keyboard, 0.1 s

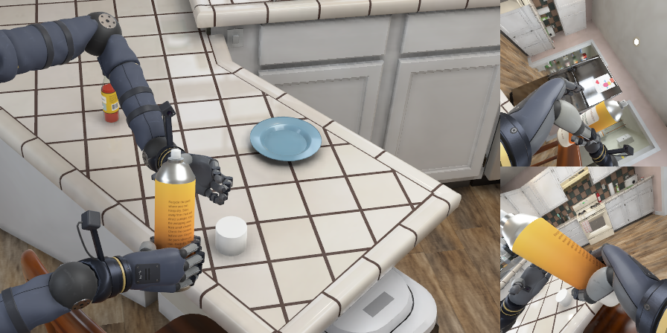R -86 979 965, 29 39 87, 96 -12 -26, 38, tips 15 10 124, 21 66 124, 4 62 125, -12 66 122, -28 75 109. L -78 922 1065, -16 -40 -90, -99 5 15, 96, tips 15 12 123, 21 -101 126, 4 -106 125, -13 -107 122, -27 -101 104. Camera 1226, 2 64 77, 100 -3 0

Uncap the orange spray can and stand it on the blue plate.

R> x15 L> a1 r2 s4
